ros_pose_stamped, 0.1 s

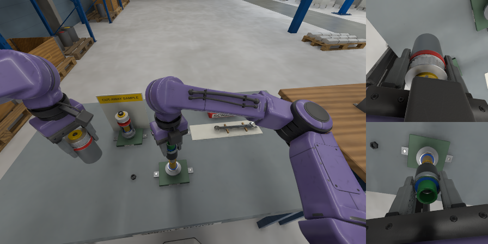R 408 -3 182, 0 1 -100, 35 -94 0, 40. L 407 242 247, 0 0 -100, 79 -61 0, 55. Base. Head -7 46. Camera 131 -9 588, 69 -8 -72, -12 -99 0
right_pose: {position: {x: 0.4082, y: -0.0032, z: 0.1822}, orientation: {x: -0.984, y: -0.180, z: -0.001, w: 0.002}}
right_gripper: {position: 0.0403}
left_pose: {position: {x: 0.4075, y: 0.2424, z: 0.2466}, orientation: {x: 0.897, y: 0.441, z: -0.001, w: 0.000}}
left_gripper: {position: 0.0551}
base: {forward: 0.0000, left: 0.0000, turn_left: 0.000}
head: {pan: -0.120, tilt: 0.801}

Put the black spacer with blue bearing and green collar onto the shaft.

right_pose: {position: {x: 0.4071, y: -0.0040, z: 0.1515}, orientation: {x: -0.984, y: -0.179, z: -0.002, w: 0.003}}
right_gripper: {position: 0.0304}
left_pose: {position: {x: 0.4068, y: 0.2420, z: 0.2491}, orientation: {x: 0.898, y: 0.441, z: 0.000, w: 0.000}}
left_gripper: {position: 0.0451}
